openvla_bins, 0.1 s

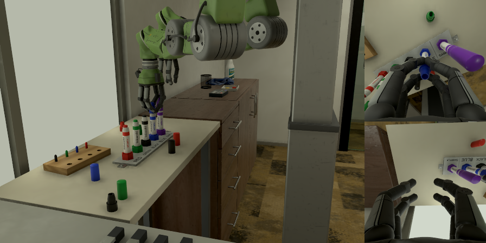R -56 -173 1420, 2 97 25, -33 25 -91, 35, tips 18 -26 147, 18 26 146, -18 26 146, -18 -26 146. L -111 -49 1253, 3 97 26, 76 -19 63, 0, tips 19 5 146, 18 -6 146, -18 -6 146, -18 5 146. Base. Camera 398, -2 -97 -25

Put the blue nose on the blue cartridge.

128 128 128 128 128 128 72 128 128 128 128 128 128 128 128 128 128 128 128 128 129 128 128 128 128 0 128 128 128 128 128 128 128 128 128 128 128 128 128 128 128
